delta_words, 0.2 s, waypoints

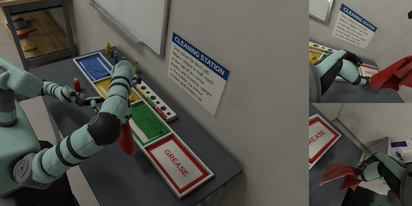R -76 749 696, -22 96 18, 31 24 -92, 2, tips 12 32 105, 18 44 106, 3 49 105. L -175 851 836, 66 27 -70, -73 1 -68, 44, tips 13 -11 104, 18 -67 105, 3 -68 105. Base. Camera 1066, 5 68 73, 100 -7 0

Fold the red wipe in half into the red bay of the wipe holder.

R left 2 away 2 tipaway 2 cw 9 tipright 1 close 2t501503499i500497499 L up 4 away 1 tipaway 0 open 1t500500500i500500499m500500500
